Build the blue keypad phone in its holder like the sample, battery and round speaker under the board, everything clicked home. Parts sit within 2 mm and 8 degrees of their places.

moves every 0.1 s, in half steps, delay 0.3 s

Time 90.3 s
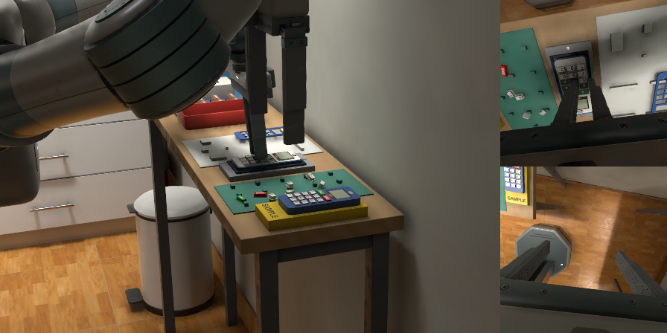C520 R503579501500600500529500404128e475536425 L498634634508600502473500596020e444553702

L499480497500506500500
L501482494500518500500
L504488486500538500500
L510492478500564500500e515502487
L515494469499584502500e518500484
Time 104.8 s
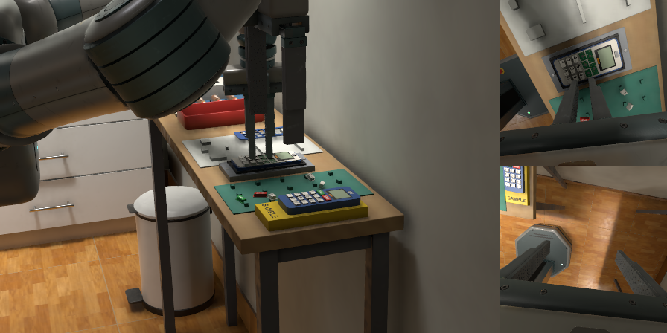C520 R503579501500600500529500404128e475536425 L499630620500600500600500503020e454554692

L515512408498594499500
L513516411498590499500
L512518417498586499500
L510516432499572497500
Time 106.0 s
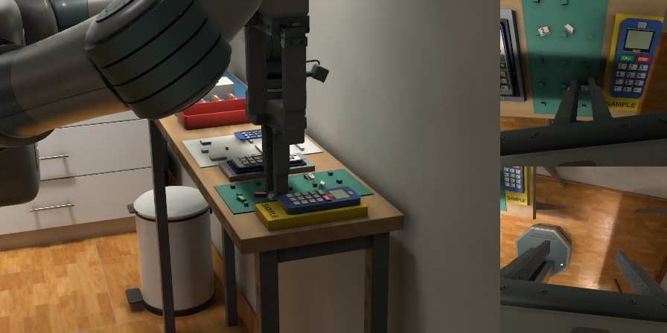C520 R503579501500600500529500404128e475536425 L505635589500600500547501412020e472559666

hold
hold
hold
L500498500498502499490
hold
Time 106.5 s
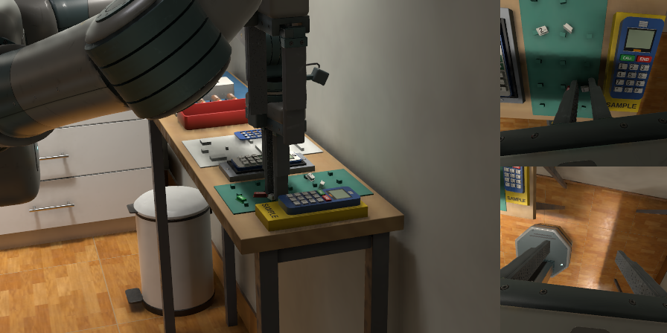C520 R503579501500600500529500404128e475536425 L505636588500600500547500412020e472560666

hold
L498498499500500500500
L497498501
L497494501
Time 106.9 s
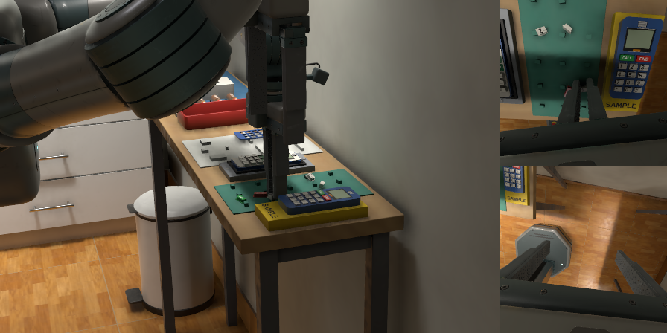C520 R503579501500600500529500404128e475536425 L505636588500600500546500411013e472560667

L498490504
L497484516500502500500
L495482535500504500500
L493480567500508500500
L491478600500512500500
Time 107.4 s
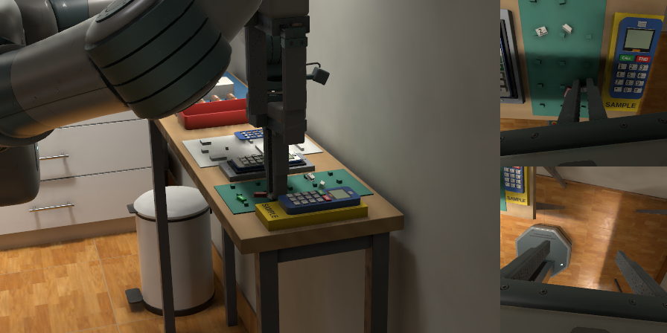C520 R503579501500600500529500404128e475536425 L505636588500600500546500411013e472560666

L488478623500516500500e443490593
L487480635500516500500e433492599
L486484642500518500500e427494598
L487490640500518500500e421496598
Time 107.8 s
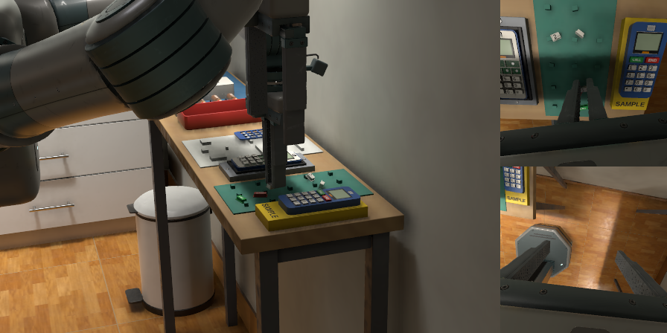C520 R503579501500600500529500404128e475536425 L505633596500600500543500410013e469558673

L488496634500516500500e423504588
L488500620500514500500e429506575
L490502592502512501500
L492502563
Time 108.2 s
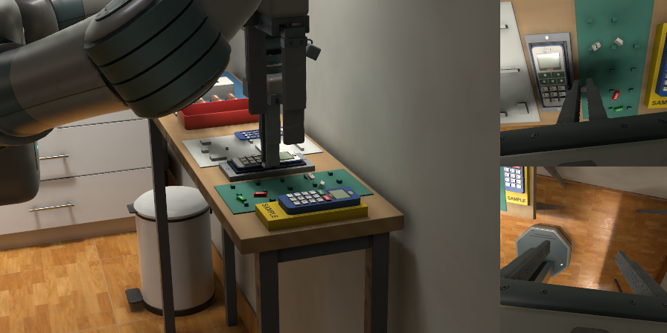C520 R503579501500600500529500404128e475536425 L503631618500600500534500406013e457557689

L496504536
L497506516
L497508507
L497508501501500498500
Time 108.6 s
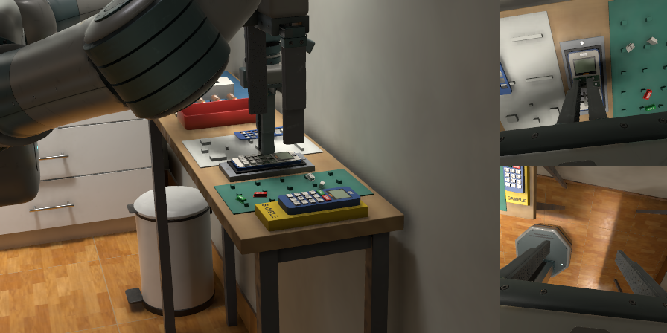C520 R503578502500600500529500404128e475536425 L502631634499600499528500404013e448558699

hold
hold
L497500501
hold
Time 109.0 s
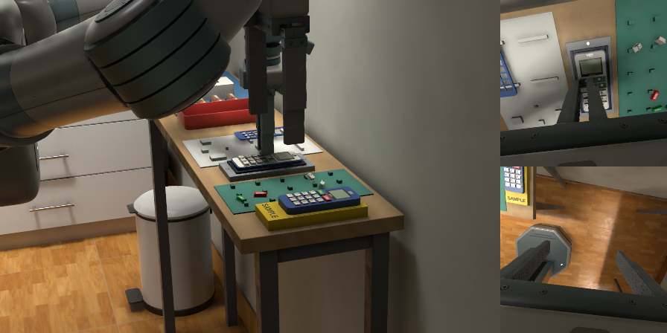C520 R503579501500600500529500404128e475536425 L502632636499600500527500404013e447558700

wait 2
L498500499
L498502499
L498504499
L497504501
hold
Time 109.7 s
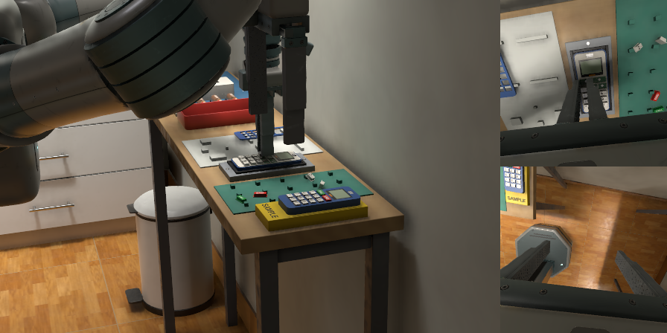C520 R503579501500600500529500404128e475536425 L502633635500600500527500404013e447559700

hold
hold
L497498501500500500505
hold
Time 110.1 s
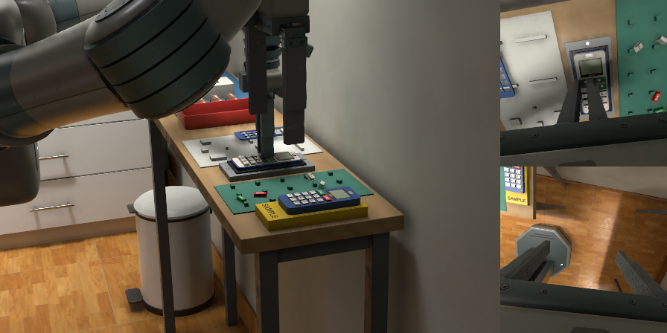C520 R503579501500600500529500404128e475536425 L502634635500600500527500404013e447559700

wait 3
L497492501
L500488500500498500500
L502486496500488500500
L507488490498476499504
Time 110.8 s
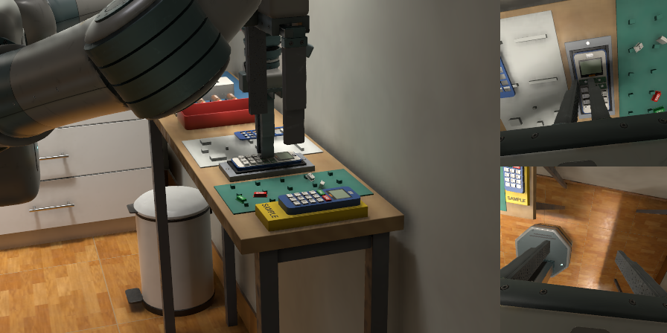C520 R503579501500600500529500404128e475536425 L502634635500600500527500404018e447559700

L515492478499452497500
L523492469501430498500
L530494461501414498500
L532494455501406498500e544490454
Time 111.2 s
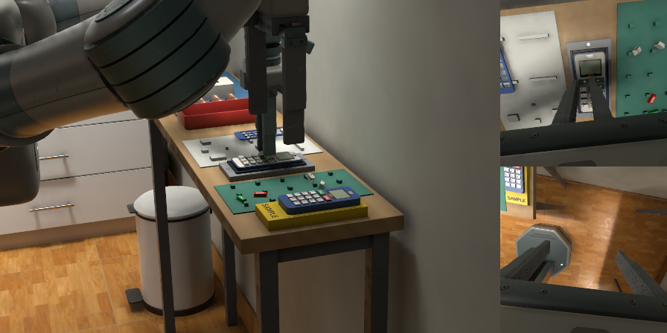C520 R503579501500600500529500404128e475536425 L502632635500600500534500406022e447558700

L532496455501400498500e541490455
L532496455501398498500e544488450
L532498455501398498500
L534500456503398499500
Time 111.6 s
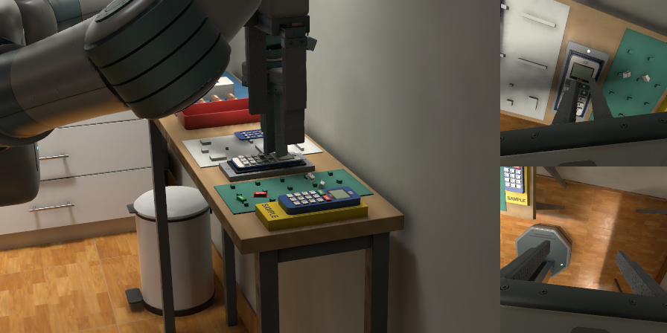C520 R503579501500600500529500404128e475536425 L507631629500600501572500430022e452557695

L534502456503398499500
L532502455503398499500
L530504455503398499500
L527504453503398499500
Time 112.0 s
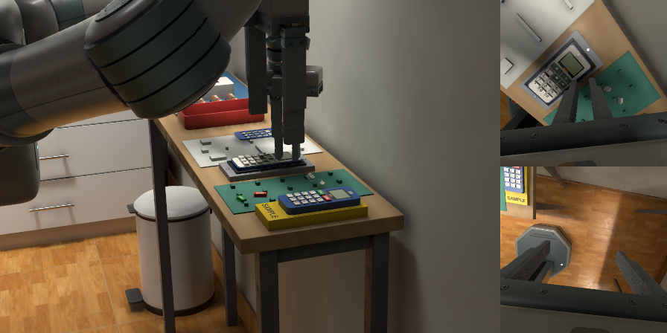C520 R503579501500600500529500404128e475536425 L513631622500600502598501478022e459556687

L523506451503398499500e535498444
L517506450503400499500e532498446
L513508449501400498500e528496451
L509508449500400500500
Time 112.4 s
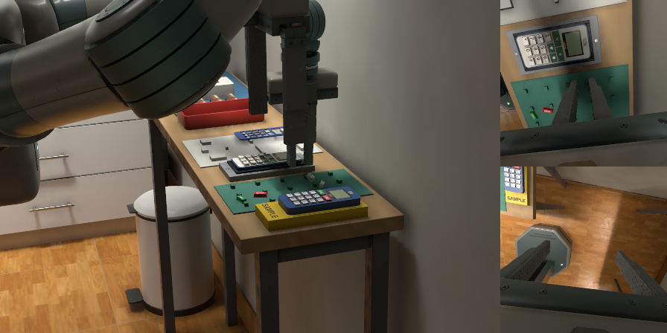C520 R503579501500600500529500404128e475536425 L518632614498600504595501532022e465556679

L507510452500404500500
L511510459502414501500
L530508474502434501500
L549506490500454500500
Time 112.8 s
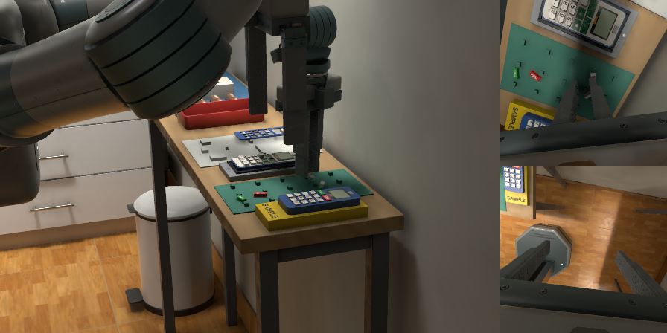C520 R503579501500600500529500404128e475536425 L520634606496600503564500577022e469555671

L544502501
hold
hold
L502498501
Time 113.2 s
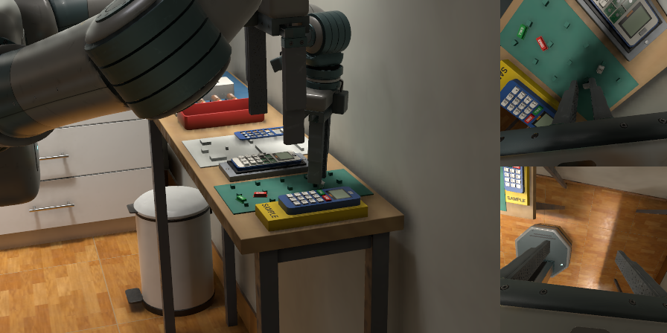C520 R503579501500600500529500404128e475536425 L525635602494600502534500594022e473556665

hold
L499498502500498500500
hold
hold
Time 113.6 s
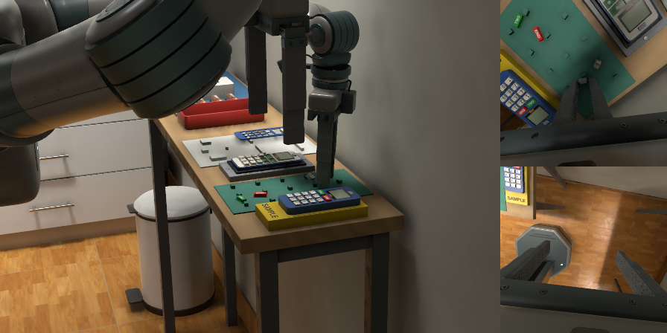C520 R503579501500600500529500404128e475536425 L528635602494600502531500595022e473556663

L497502501
L497504501
L497508501
L497508501
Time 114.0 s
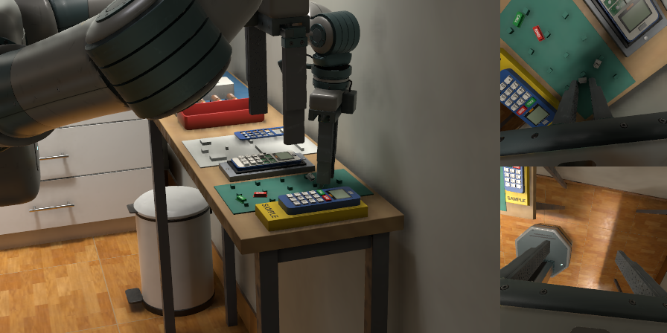C520 R503579501500600500529500404128e475536425 L528635602494600502530500595022e474556663

L497510501
L498508499
L498508499
L498506499
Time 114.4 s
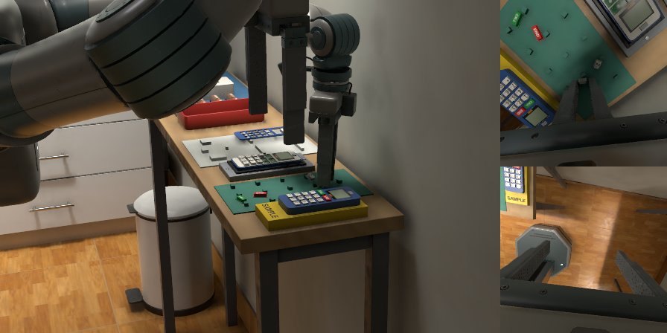C520 R503579501500600500529500404128e475536425 L528637602494600502530500595022e474557663

L497504501
hold
L497500501500500500491
hold
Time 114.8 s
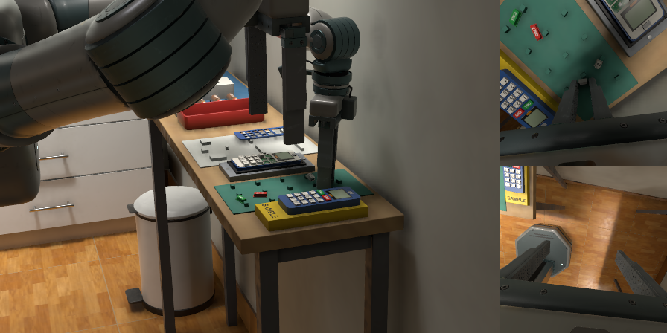C520 R503579501500600500529500404128e475536425 L528638602494600502530500595022e474558663

hold
hold
L497496501
L497488501
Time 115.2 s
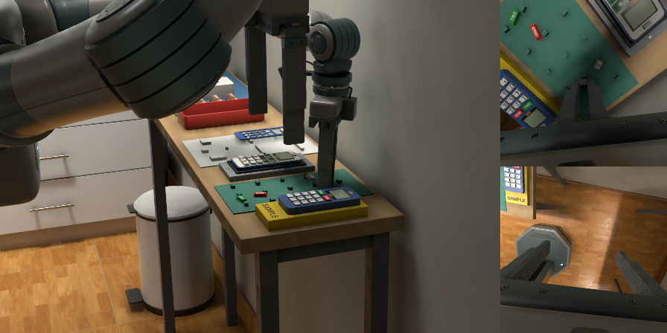C520 R503579501500600500529500404128e475536425 L528638602494600502530500595015e474558663

L496480500499502497500
L479478497498502495500
L464482492496504489500
L470488493492508479500
L489488495489510468500
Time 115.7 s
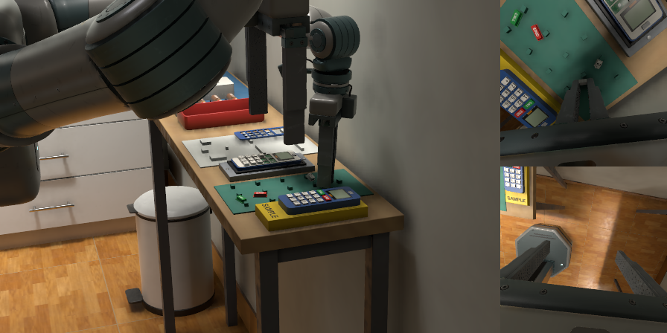C520 R503579501500600500529500404128e475536425 L528637602494600502531500595015e474558663

L509490500485514462500
L520490500482514458500
L523492502480516458500
L522492501478516457500
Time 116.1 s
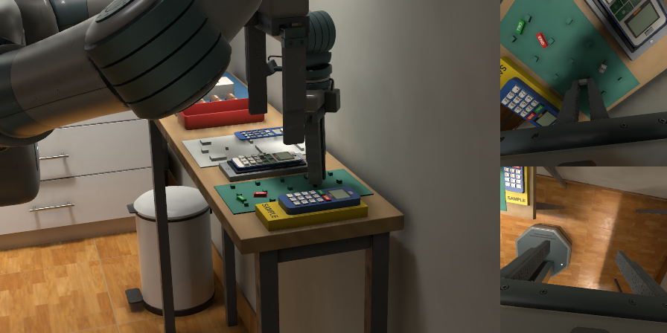C520 R503579501500600500529500404128e475536425 L524635601506600498534499594015e471556669

L518492500478516457500
L513494500478516457500e451536570
L508496497478516457500e451540566
L506496496476516458500
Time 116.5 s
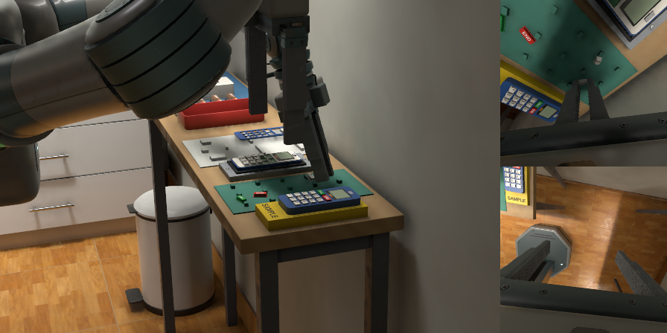C520 R503579501500600500529500404128e475536425 L528634601528595487542500591015e464558680

L504498495476516458500
L503498495473516459500
L502500496473516459500
L502500496472516460500
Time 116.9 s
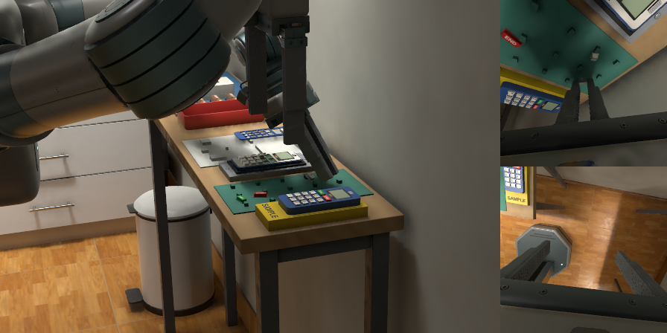C520 R503579501500600500529500404128e475536425 L530634601547584473549500587015e457563690

L502500496473514463500
L501502498476514467500
L499502497482510474500
L498504499487508481500
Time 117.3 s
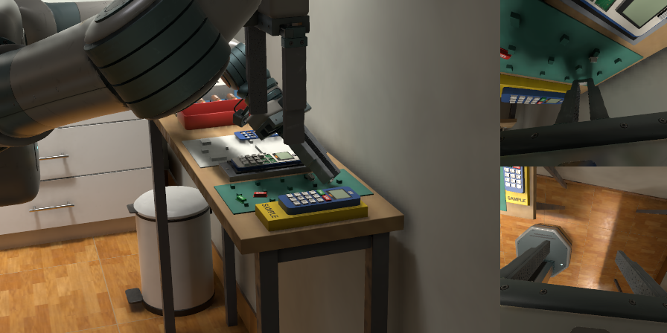C520 R503579501500600500529500404128e475536425 L531634600561567458556500583015e447576700

L498504499492504489500
L499506502e492512503
L498504499e497506501
L497506501e501502498
